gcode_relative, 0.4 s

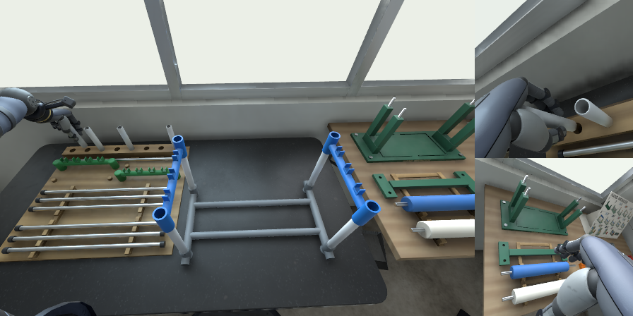R 381 -440 343, 0 0 -100, 88 -48 0, 96, tips 15 -12 123, 21 106 124, 4 106 125, -13 107 122, -28 104 102. L 613 653 115, -6 1 -100, -92 -39 5, 13, tips 16 -33 125, 24 -60 125, 6 -61 125, -10 -40 60, -21 -40 54. Base. Head 6 49. Camera 128 8 610, 66 6 -75, 10 -100 0

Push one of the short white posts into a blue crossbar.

T2 G91 G1 X1.8 Y-23.3 Z99.9 A-0.3 B-0.3 C-7.6 S0.0
T2 M100 (ring) 0.1 -1.0 -1.4
T2 M100 (little) -0.1 -0.2 -0.9
